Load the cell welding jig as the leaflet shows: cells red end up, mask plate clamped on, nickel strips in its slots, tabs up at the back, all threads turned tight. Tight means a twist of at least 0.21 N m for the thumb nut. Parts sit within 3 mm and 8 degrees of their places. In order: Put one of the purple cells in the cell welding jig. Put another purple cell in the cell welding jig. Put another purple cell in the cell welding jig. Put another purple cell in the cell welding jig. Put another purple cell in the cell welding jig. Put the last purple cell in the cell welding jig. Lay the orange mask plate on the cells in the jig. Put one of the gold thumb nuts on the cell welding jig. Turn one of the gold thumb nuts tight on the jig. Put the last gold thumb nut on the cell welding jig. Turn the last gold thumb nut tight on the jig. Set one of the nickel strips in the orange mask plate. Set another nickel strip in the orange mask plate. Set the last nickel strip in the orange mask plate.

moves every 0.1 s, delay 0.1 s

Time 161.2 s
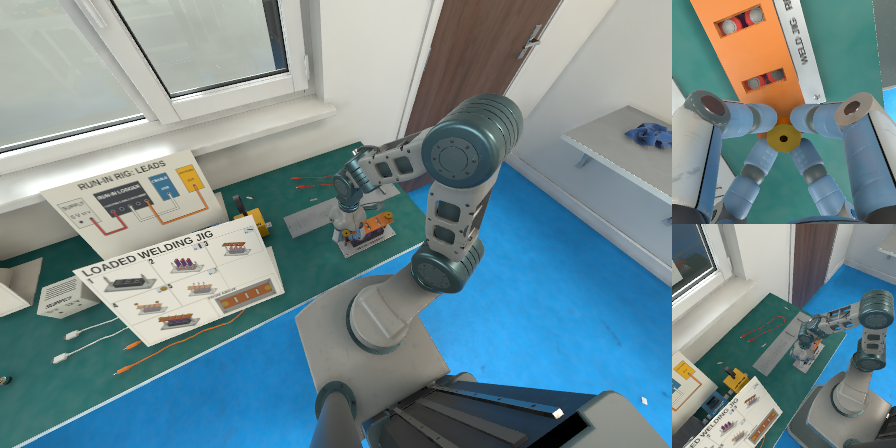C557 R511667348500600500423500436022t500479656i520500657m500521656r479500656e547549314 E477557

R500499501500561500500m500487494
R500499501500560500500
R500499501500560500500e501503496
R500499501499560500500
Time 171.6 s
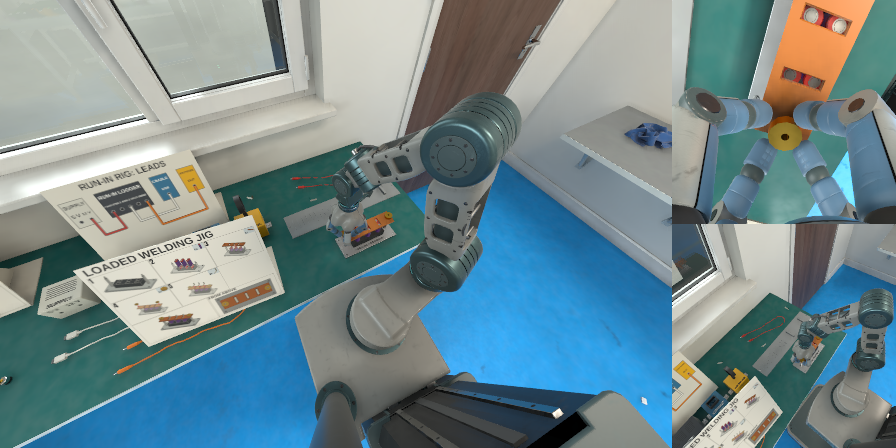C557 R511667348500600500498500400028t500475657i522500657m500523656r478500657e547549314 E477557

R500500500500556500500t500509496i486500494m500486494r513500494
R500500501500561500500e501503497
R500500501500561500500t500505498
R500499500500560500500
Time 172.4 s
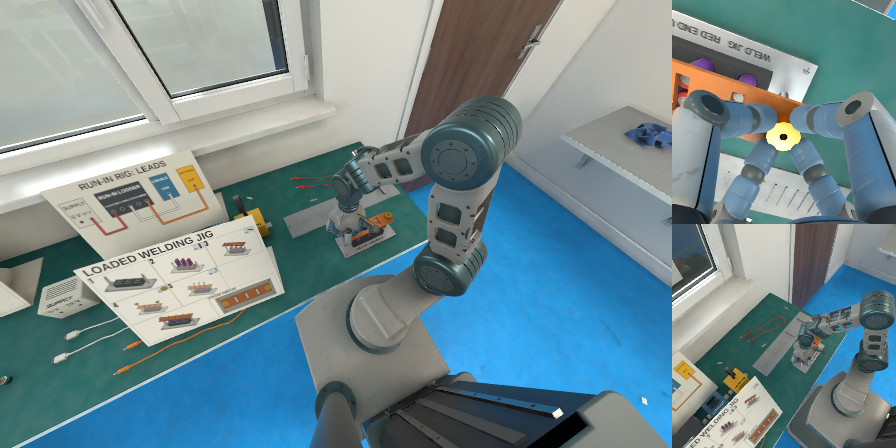C557 R511667348500600500402500519022t500479655i520500656m500520656r479500656e547549313 E477557

R500500500500560500500
R500499500500560500500
R500499500500560500500
R500499500500560501500
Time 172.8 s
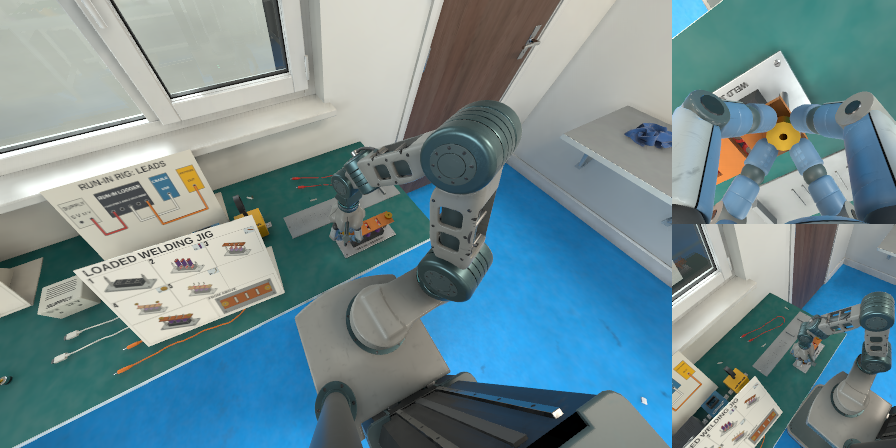C558 R511667348500600500453500588022t500479655i520500656m500520656r479500656e547550312 E477557

R500500500500560501500
R500500500500560500500r512500494e501503496
R500499500500560500500
R500499500500560500500
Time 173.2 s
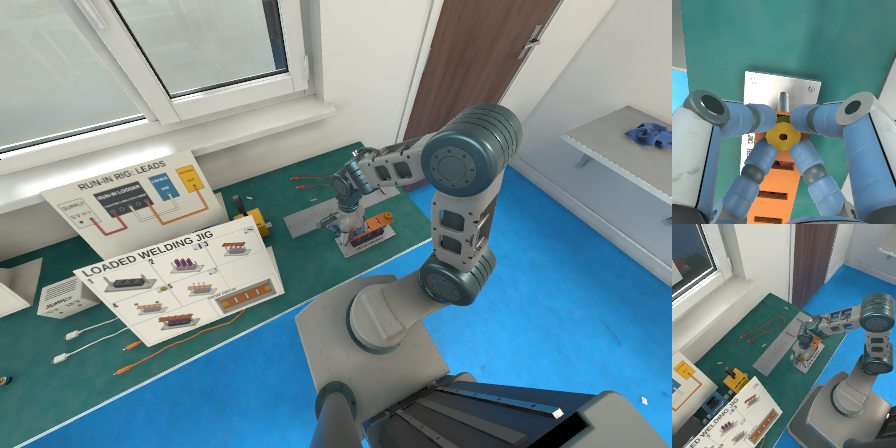C557 R511667348500600500539500592022t500479655i520500656m500520656r479500656e548551311 E477557

R500500500500560501500
R500499500500560501500e501503495
R500499500500560500500
R500499500500561500500t500503499i490500496m500492496r509500496
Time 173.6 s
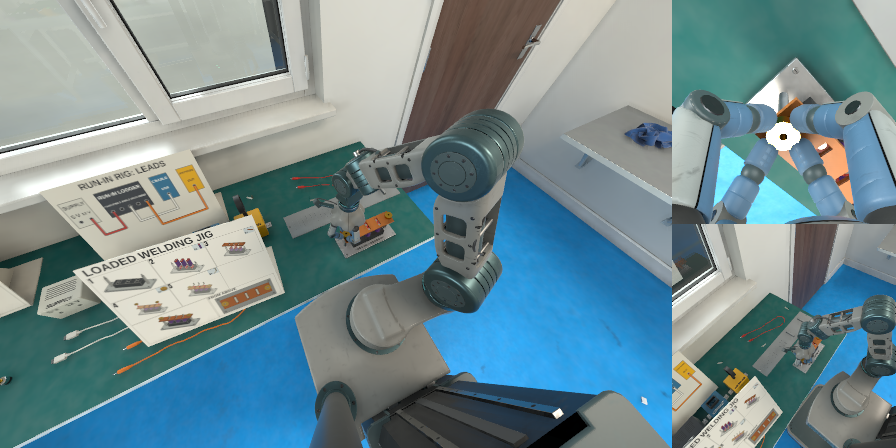C557 R511667348500600500596500528022t500479655i520500656m500520656r479500656e547552310 E477557

R500499500500561500500t500501500i497500499m500497499r503500499
R500499500500556500500t500499500i501500500m500501500r499500500
R499500500500535500500t500499500i501500500m500501500r499500500
R499500500500513500500
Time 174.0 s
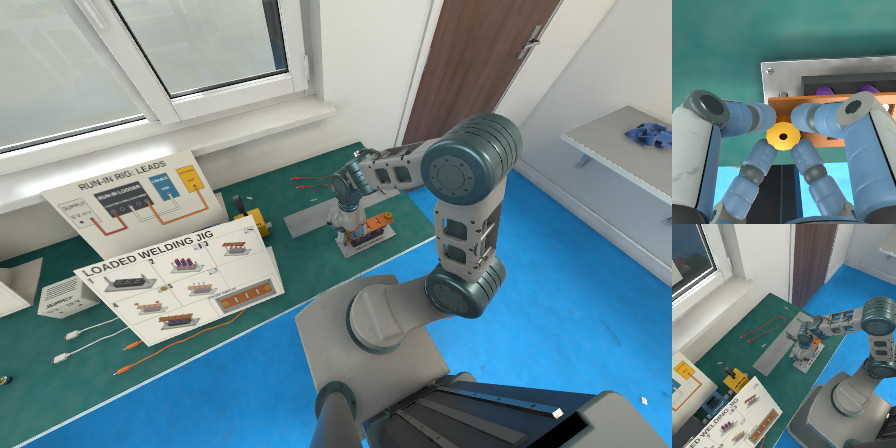C557 R511667348500600500589500455026t500477656i522500657m500522656r477500657e548553309 E477557

hold
Rt500501499
Rt500499499i501500499m500501499r499500499
Rt500499500i502500499
hold
Ri501500500r499500500
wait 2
R501500500500476500500e501501498
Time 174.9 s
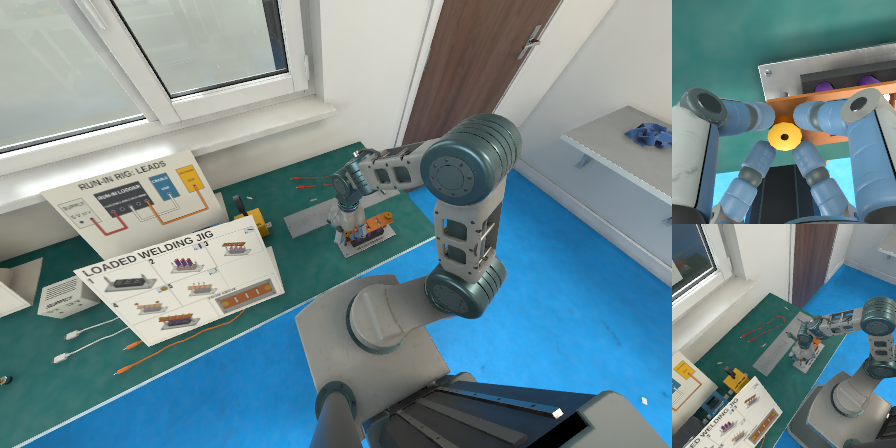C557 R511667348500600500589500454028t500476656i524500656m500524656r476500656e548553309 E477557

R501500500500451500500
R500500500500440500500t500498501i502500501m500502501r498500501
R500500500500440500500
R500500500500440500500t500497501i503500501m500503501r497500501
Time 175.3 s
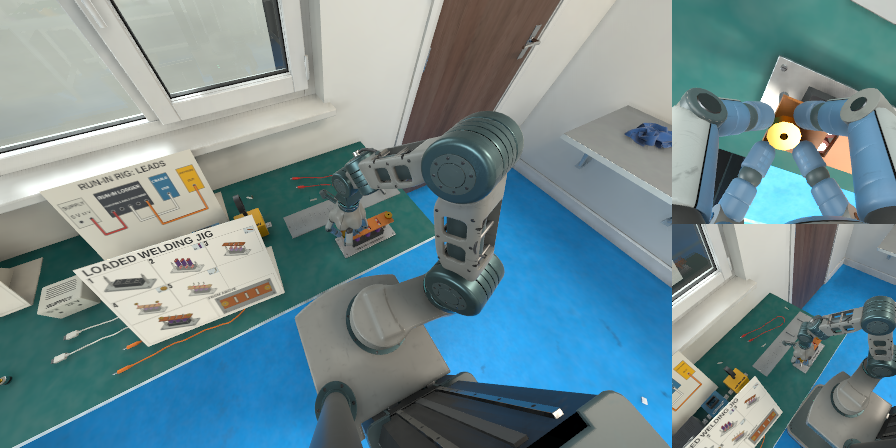C558 R511667348500600500595500531030t500475656i525500657m500525656r475500656e548552310 E477557

R500499500500440500500m500503501
R500500500500440500500t500498501e500499501
R500500501500440500500
R500500500500440500500r499500501
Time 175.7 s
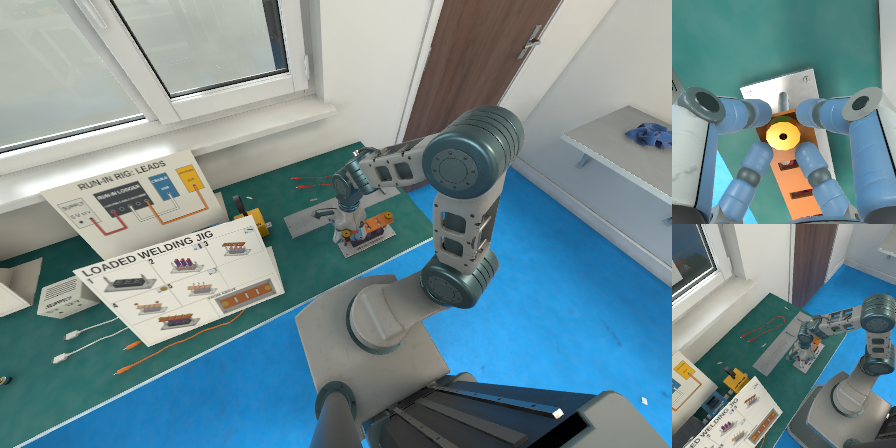C557 R512667348500600500536500593035t500473657i527500657m500527657r473500657e548551311 E477557

R499500500500439500500i501500500
R500500500500439500500
R501500500500440500500
R500500500500440499500e499500500
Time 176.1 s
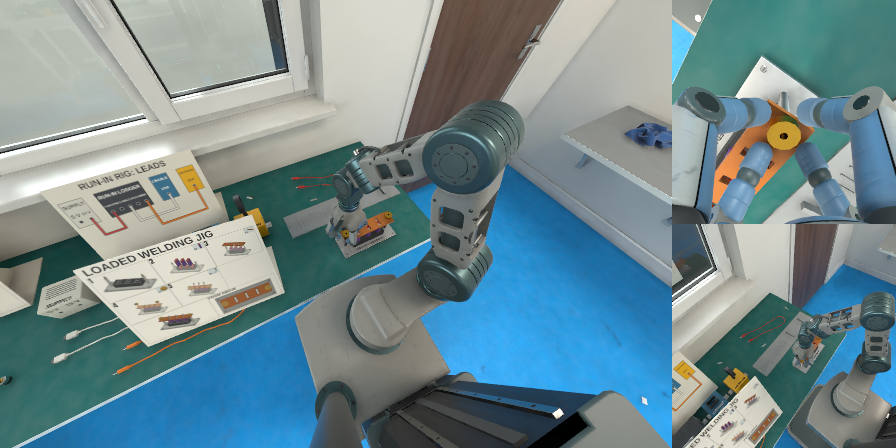C557 R512667348499600500450500586036t500472657i528500657m500527657r472500658e548550313 E477557

R499500500500440499500
R500500499500440500500
R500500500500440500500
R500500500500440500500
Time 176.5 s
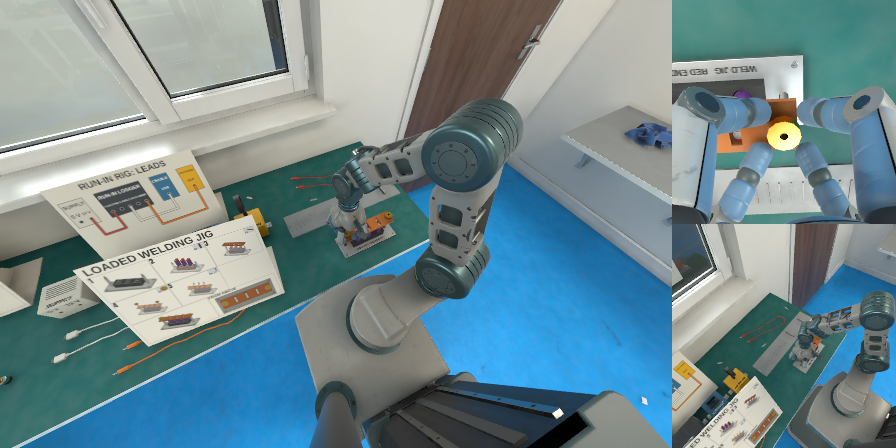C558 R512667348500600500401500515036t500472657i528500657m500527657r472500658e548550313 E477557

R500500500500440500500
R500500501500440500500
R500500500501440500500
R500500499501440500500
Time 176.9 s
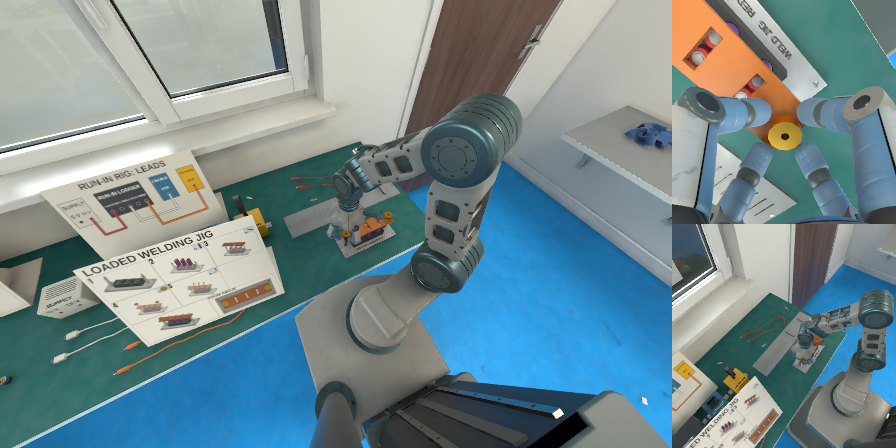C558 R511667348500600500426500433036t500472657i528500657m500527657r472500658e547549314 E477557

R500500500500440499500t500505500i496500500m500496500r506500499e500501498
R500500500500440499500
R500500499500448500500t500505500i496500500r505500500
R499500501500489501500t500503500i496500500m500496500r504500500
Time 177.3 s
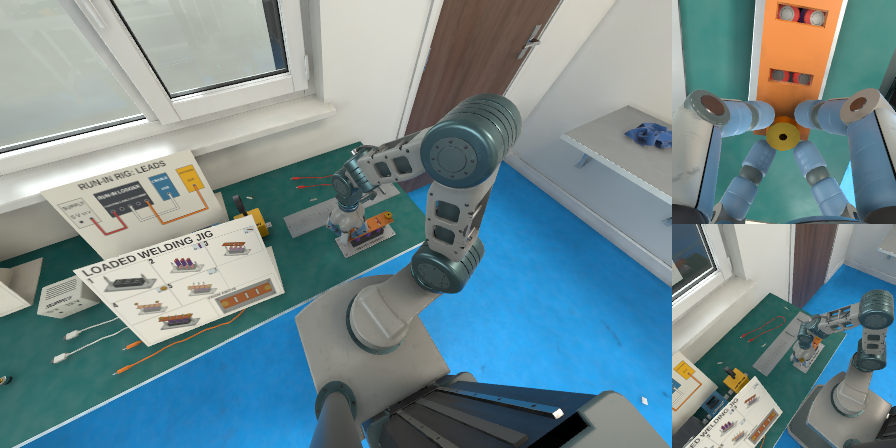C557 R511667348500600500501500400028t500477658i524500657m500524657r477500657e547549314 E477557

R500500501500534500500t500502499i497500499m500498499r503500499
R501499500500556500500t500506497i492500496m500492496r508500496
R500500500500560500500t500509496i487500494m500486494r514500494
R500500500500560500500t500509496i487500494m500486494r514500493
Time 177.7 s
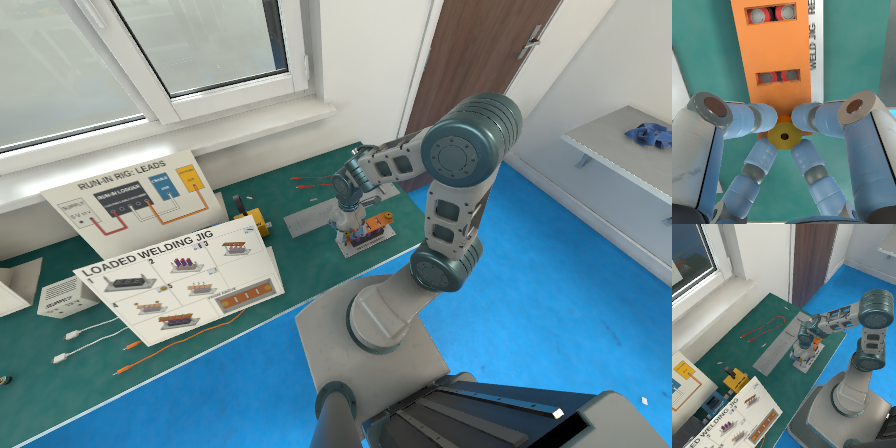C558 R511667348500600500440500420023t500480657i521500656m500521656r480500657e547549314 E477557

R500499500500560500500e501502497
R500499500500561500500
R500499500500561500500m500488494
R500500500499560500500
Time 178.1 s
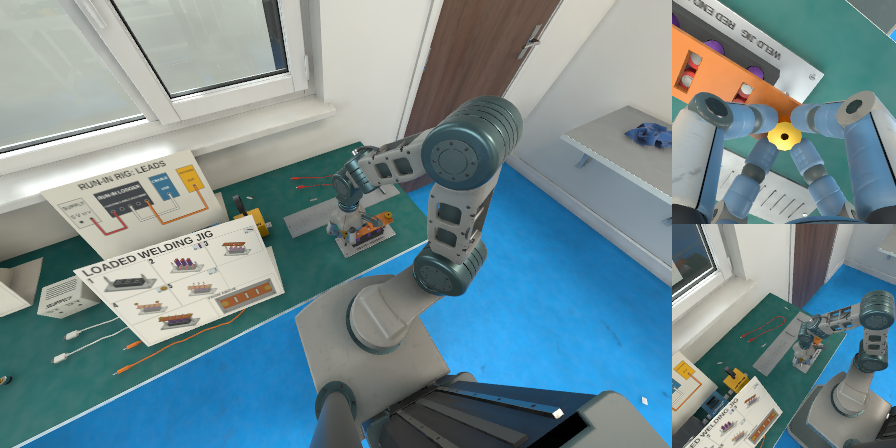C558 R512667348500600500400500496022t500480656i521500656m500521656r480500656e547549313 E477557

R500499500500560500500
R500499500500560500500e501503496
R500499500500560500500
R500499500500560501500
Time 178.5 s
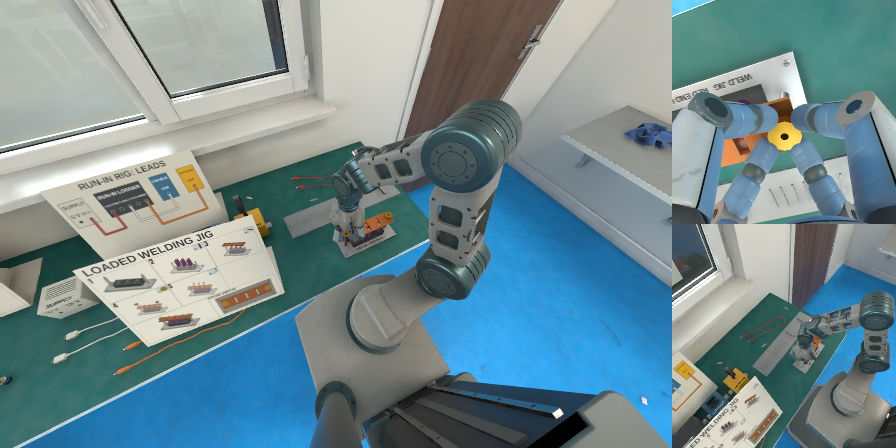C557 R512667348500600500434500575022t500480656i521500656m500521656r480500656e547550313 E477557

R499499500500560500500
R499499500500561500500
R500499500500561500500
R500499501500560501500e502503495
